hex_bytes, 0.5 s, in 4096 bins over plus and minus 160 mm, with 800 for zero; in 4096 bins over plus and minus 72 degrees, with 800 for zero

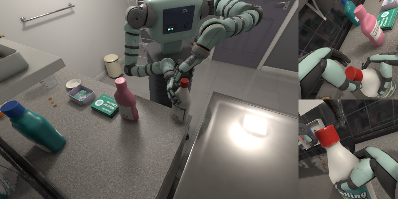R 130 474 470, 68 38 -63, -68 0 -73, 59, tips 12 6 105, 17 77 107, 3 78 106. L 122 379 468, 0 100 -1, 84 0 54, 53, tips 13 -7 104, 17 -72 105, 4 -72 105. Camera 644, -4 72 70, 100 6 0

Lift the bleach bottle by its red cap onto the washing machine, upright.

7FF8048018008008007258008008008008008008008008008008057FE7FC8028007C97FF7B48007FE8407FE80083E7FE
